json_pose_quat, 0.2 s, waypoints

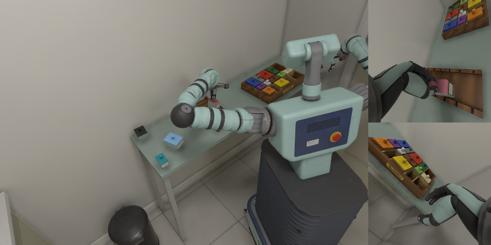R 461 -358 143, 0 0 -100, 92 39 0, 36, tips 13 15 104, 20 64 106, 5 63 106. L 404 310 163, -8 3 -100, -96 27 8, 7, tips 14 -31 103, 20 -52 105, 5 -49 104. Base. Camera -601 576 978, 73 -7 -68, -21 -97 -13
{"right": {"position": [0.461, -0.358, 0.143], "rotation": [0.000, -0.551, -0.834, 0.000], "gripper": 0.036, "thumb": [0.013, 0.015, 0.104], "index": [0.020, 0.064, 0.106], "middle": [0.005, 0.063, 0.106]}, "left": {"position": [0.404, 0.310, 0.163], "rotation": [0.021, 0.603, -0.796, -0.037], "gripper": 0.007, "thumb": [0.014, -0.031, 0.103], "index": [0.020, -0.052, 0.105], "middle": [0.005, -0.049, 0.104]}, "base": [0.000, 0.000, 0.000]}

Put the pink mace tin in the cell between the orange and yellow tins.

{"right": {"thumb": [0.013, 0.016, 0.104], "index": [0.020, 0.064, 0.105], "middle": [0.005, 0.064, 0.106]}, "left": {"position": [0.417, 0.258, 0.164], "rotation": [0.018, 0.597, -0.802, -0.028], "gripper": 0.000, "thumb": [0.015, -0.039, 0.100], "index": [0.019, -0.046, 0.103], "middle": [0.005, -0.046, 0.103]}}
